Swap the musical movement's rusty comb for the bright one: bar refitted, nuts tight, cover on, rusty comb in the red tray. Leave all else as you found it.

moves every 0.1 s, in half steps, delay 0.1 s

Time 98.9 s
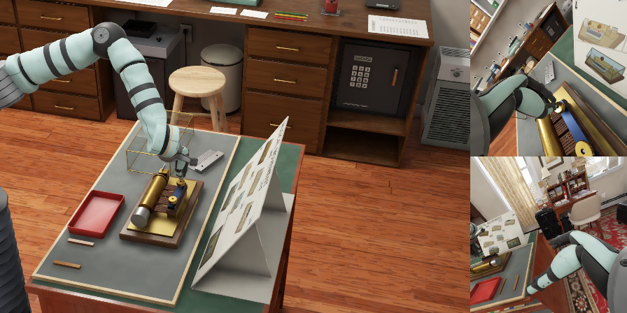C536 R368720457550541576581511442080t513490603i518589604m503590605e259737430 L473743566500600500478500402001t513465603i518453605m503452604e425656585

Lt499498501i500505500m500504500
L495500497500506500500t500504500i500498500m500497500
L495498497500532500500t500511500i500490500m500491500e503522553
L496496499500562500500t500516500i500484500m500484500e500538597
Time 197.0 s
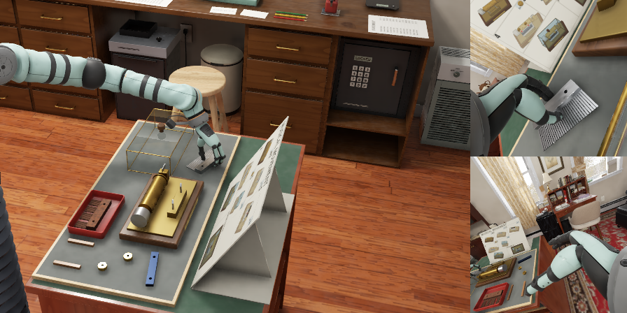C536 R368704457550541576580510441080t513490603i518589604m503590605e252699423 L491766616500600500419500559032t512483605i518438605m504438605e400705634

Lt500495500i500504500m500505500
Lt500495500i500504500
Lt500495500i500504500m500505500
Lt500497499i500501500m500501500
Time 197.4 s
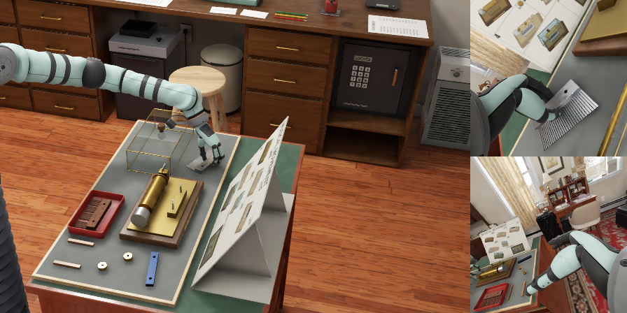C536 R368704457550541576580510441080t513490603i518589604m503590605e252699423 L491766616500600500419500559022t513478605i518443605m504443605e400705634

Lt501489497i500506499m500503499
Lt502482494i500511497m500505498
Lt502480493i500512496m500507497
L495490497t502479493i499513496m500508497
L495484497t502480493
L497476498m500508497
L494468498
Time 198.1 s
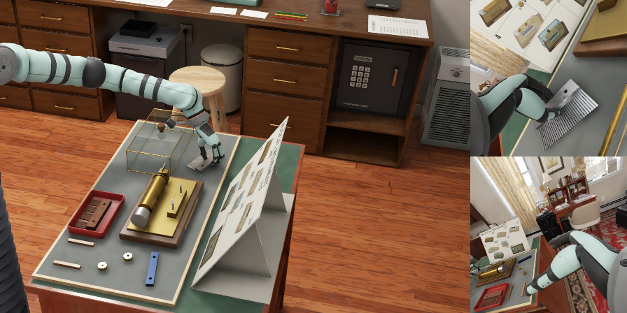C536 R368704457550541576580510441080t513490603i518589604m503590605e252699423 L491766616500600500419500559019t513476604i517445605m503444605e400705635

L494458498
L496456499
L496472499
hold
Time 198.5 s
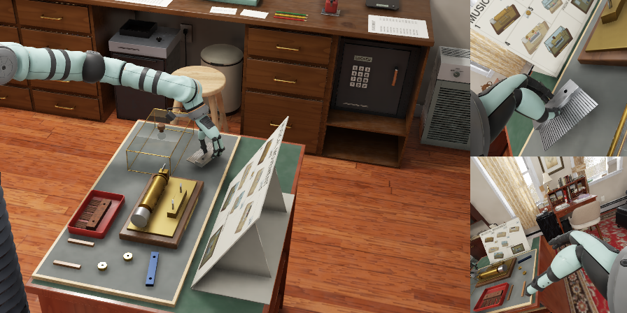C536 R368704457550541576580510441080t513490603i518589604m503590605e252699423 L491759616500600500419500559019t513476604i517445605m503444605e400701637

hold
L494478491
L490458483502496501500
L483444464502492501500
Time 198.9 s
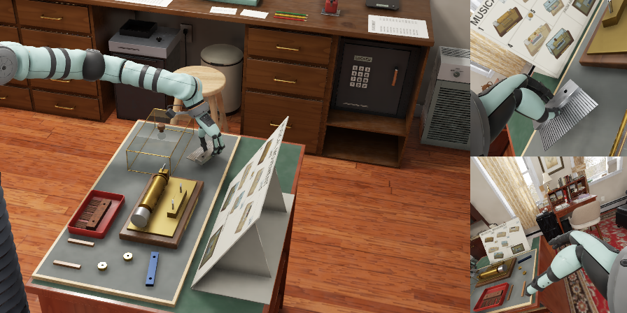C536 R368704457550541576580510441080t513490603i518589604m503590605e252699423 L491756615500600500419500559019t513476604i517445605m503444605e400700638

L479440442500488500500
L473446426501486503500
L468454416501484503500
L468460408501482503500
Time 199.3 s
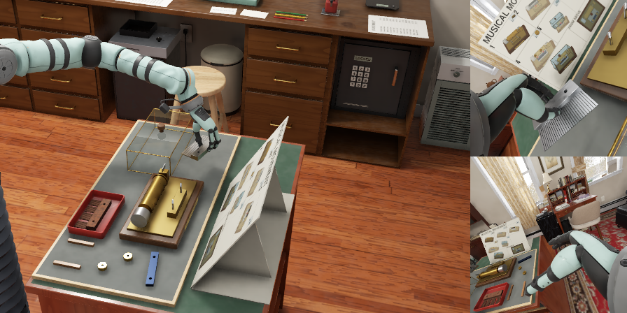C536 R368704457550541576580510441080t513490603i518589604m503590605e252699423 L487745604499600501415499552019t513476604i517445605m503444605e399690642

L467468406501482503500
L468476404501482503500t501480493i500513495
L466482403499482504500
L463488401499482504500
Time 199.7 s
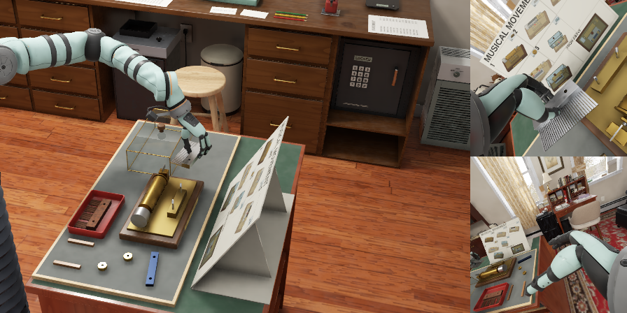C536 R368704457550541576580510441080t513490603i518589604m503590605e252699423 L481739587498600502409498541019t513476604i517445605m503445605e404685639

L464494403501484503500
L467502413501486503500
L473512426501490503500
L480522448501494503500
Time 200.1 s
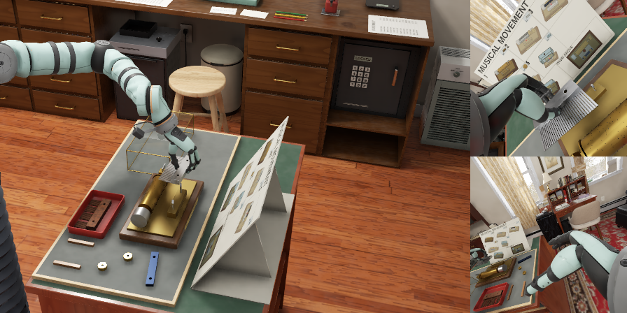C536 R368704457550541576580510441080t513490603i518589604m503590605e252699423 L474737566496600502404496529019t512476604i517445605m503444605e410691629

L486526467499496502500
L491524484499498502500
L493520496
hold
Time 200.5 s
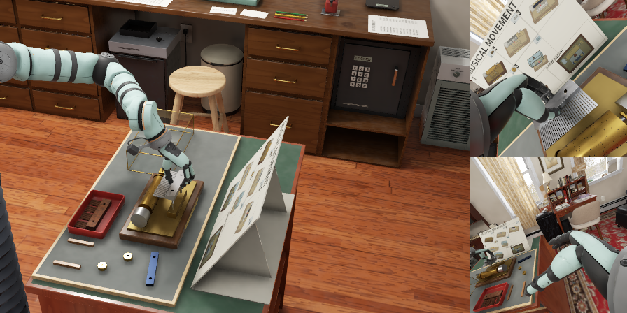C536 R368704457550541576580510441080t513490603i518589604m503590605e252699423 L471743557494600502403494524019t512476604i517445605m503444605e413697624

L497502498
hold
hold
hold
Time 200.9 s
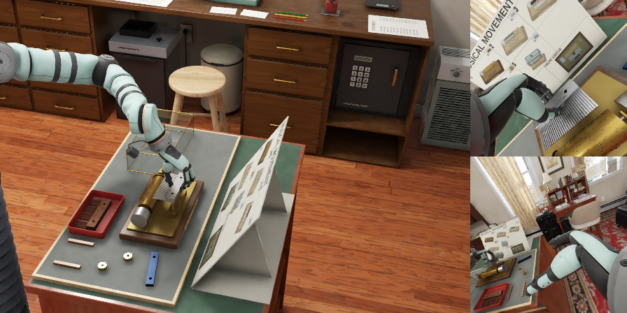C536 R368704457550541576580510441080t513490603i518589604m503590605e252699423 L471744557494600501403494524019t512476604i517445605m503444605e412697624

hold
L495496497
L493496496
hold
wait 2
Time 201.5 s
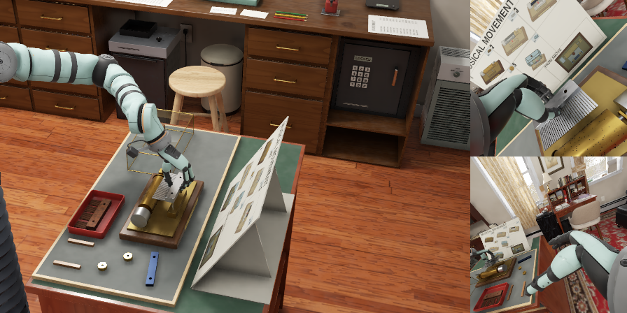C536 R368704457550541576580510441080t513490603i518589604m503590605e252699423 L471744556494600501403494524019t512476604i517445605m503444605e412697624

L497502498502496497500
L495504497503494492500
L495506497
L497508498
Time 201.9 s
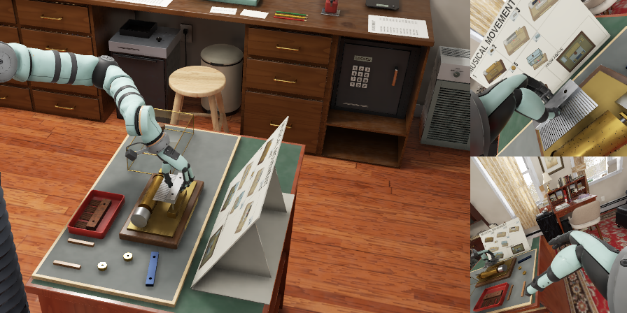C536 R368704457550541576580510441080t513490603i518589604m503590605e252699423 L471745556497600502402497522019t512476604i517445605m503444605e412698623

L497508498
L495508497
hold
hold
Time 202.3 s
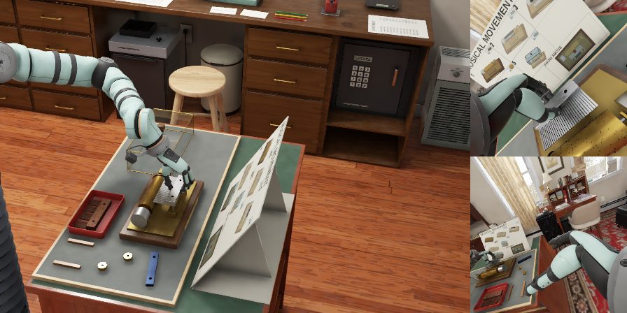C536 R368704457550541576580510441080t513490603i518589604m503590605e252699423 L471747556498600502402497522019t512476604i517445605m503444605e412699623

L497498498
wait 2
L495504497
L495508497
L498508496
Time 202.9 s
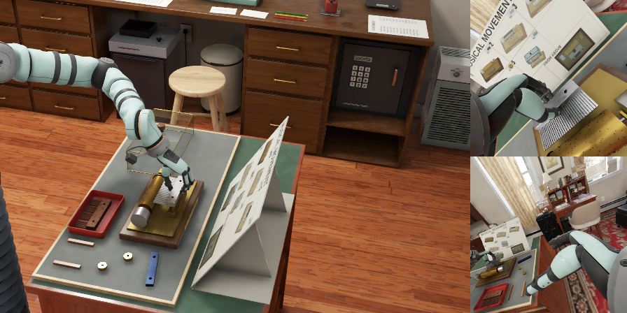C536 R368704457550541576580510441080t513490603i518589604m503590605e252699423 L471748557498600502402497522019t512476604i517445605m503444605e412700623

L498506496
L497502498
L496500499
L494498498
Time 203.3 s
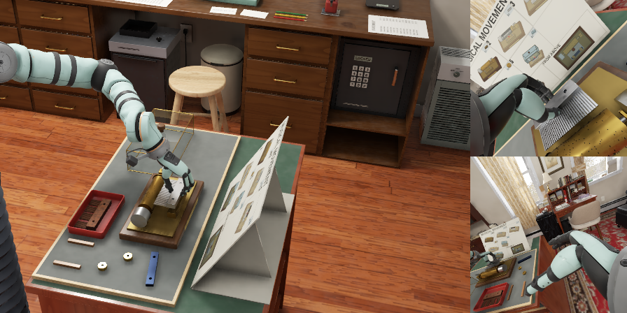C536 R368704457550541576580510441080t513490603i518589604m503590605e252699423 L471749557498600502402497522019t512476604i517445605m503444605e411701623

hold
L493500496
L496500495
L498500496t500480493i500513496m501509497
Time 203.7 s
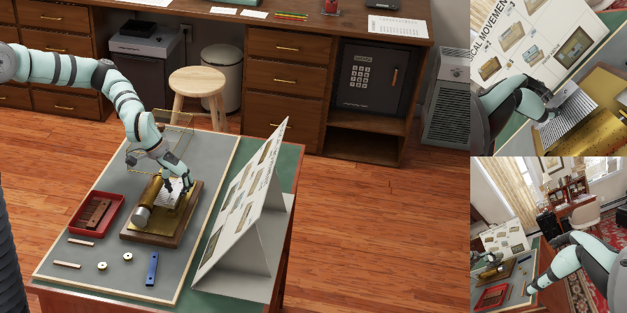C536 R368704457550541576580510441080t513490603i518589604m503590605e252699423 L471749556498600502402497522019t512476604i517445605m503444605e411701623

L499500497
L497504498
L494510498
L497512498
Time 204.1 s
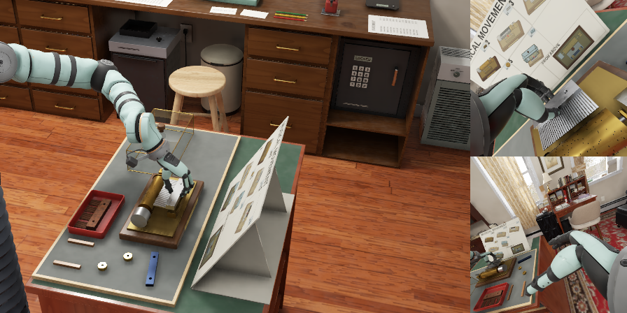C536 R368704457550541576580510441080t513490603i518589604m503590605e252699423 L471750556498600502402497522019t512476604i518445605m504444605e411701623

L497514498
L495514497
L495512497
L497506498
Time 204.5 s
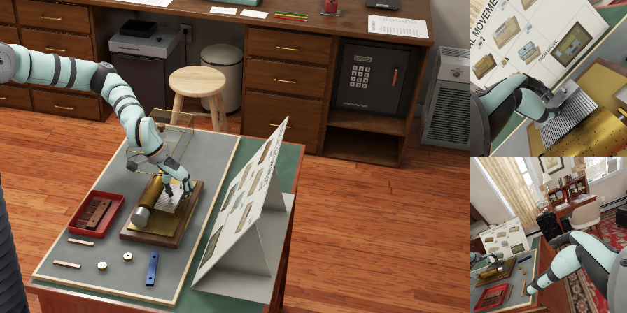C536 R368704457550541576580510441080t513490603i518589604m503590605e252699423 L471753556498600502402497522019t512476604i518445605m504445605e411703623

hold
hold
L497502498t501490497i499506498m500504498
Lt500501500i500501500m500501500
Li500499500m500499500
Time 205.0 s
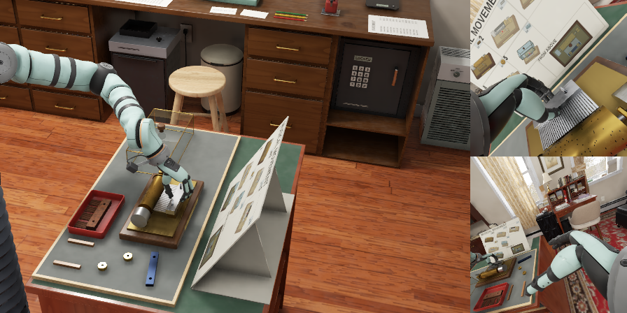C536 R368704457550541576580510441080t513490603i518589604m503590605e252699423 L471754556498600502402498522019t512477604i518445605m504444605e410703622

Lt500501500i500498500m500498500
Lt500501500i500498500m500498500
Lt500502500i500497500m500497500
Lt500508500i500493500m500493500
Lt500507500m500494500
Lt501505500i500496500
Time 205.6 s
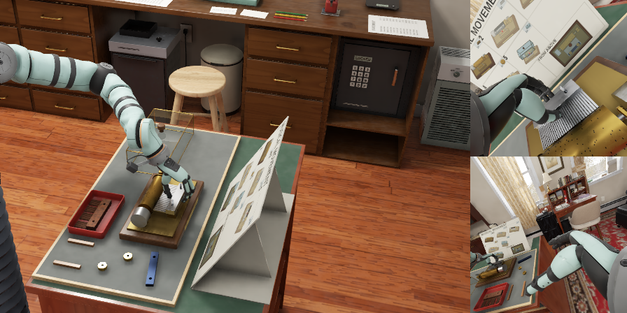C536 R368704457550541576580510441080t513490603i518589604m503590605e252699423 L471754557498600502402497522031t512482605i518439605m504439605e410703622

L495500497
Lm499500500
hold
hold
hold
